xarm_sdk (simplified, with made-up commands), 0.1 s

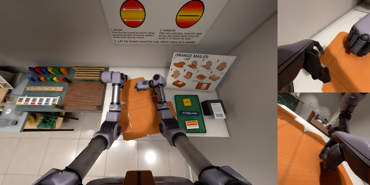R 535 4 15, 2 39 -92, 7 92 39, 0, tips 21 44 80, 20 39 121, 5 43 74, -11 40 66, -27 37 59. L 584 114 42, -23 -17 -96, -95 23 19, 30, tips 16 -15 109, 24 -77 109, 5 -43 74, -11 -40 66, -27 -37 59. Base. Camera 216 -1 779, 36 -1 -93, -2 -100 0
right.set_servo_cartesian([534.6, 4.1, 14.9, 157.0, -0.6, 175.6])
right.set_gripper_position(0)
right.move_thumb(20.7, 44.0, 80.2)
right.move_index(19.8, 39.2, 120.6)
right.move_middle(5.0, 43.5, 74.5)
right.move_ring(-11.3, 39.8, 66.4)
right.move_little(-27.0, 37.5, 59.3)
left.set_servo_cartesian([584.0, 114.0, 42.4, 168.8, -12.3, -101.0])
left.set_gripper_position(266)
left.move_thumb(15.8, -15.3, 108.7)
left.move_index(23.7, -77.3, 109.4)
left.move_middle(5.0, -43.4, 74.3)
left.move_ring(-11.3, -40.0, 65.9)
left.move_little(-27.0, -37.4, 59.4)
base.move(0.0, 0.0, 0.0)

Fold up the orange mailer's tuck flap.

right.set_servo_cartesian([533.4, 2.8, 10.9, 157.1, -0.6, 175.5])
right.move_thumb(20.7, 44.1, 80.1)
right.move_index(19.8, 40.1, 120.7)
right.move_middle(5.0, 43.5, 74.4)
right.move_ring(-11.2, 39.8, 66.3)
right.move_little(-27.0, 37.7, 59.7)
left.set_servo_cartesian([583.5, 113.7, 42.0, 168.7, -12.4, -101.1])
left.set_gripper_position(265)
left.move_thumb(15.5, -15.2, 109.3)
left.move_index(24.2, -76.9, 109.5)
left.move_middle(5.0, -43.4, 74.6)
left.move_little(-27.0, -37.4, 59.5)
